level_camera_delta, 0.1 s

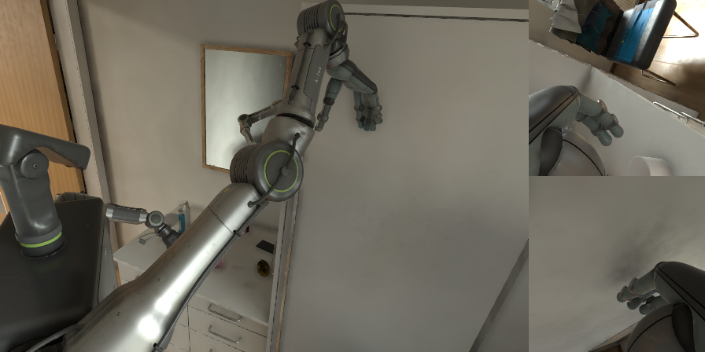R 209 179 737, 0 100 0, 92 0 40, 114, tips 18 -13 147, 25 124 148, 5 125 149, -15 125 145, -33 123 122. L -312 969 1113, 27 91 30, -75 0 66, 73, tips 18 -10 148, 28 -101 149, 8 -101 149, -12 -48 79, -25 -46 71. Camera 1058, 3 41 91, 100 -7 0

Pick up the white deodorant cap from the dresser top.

R500500501 L509536508500500500495t500499500i500501500m500501500r500501500l499500500
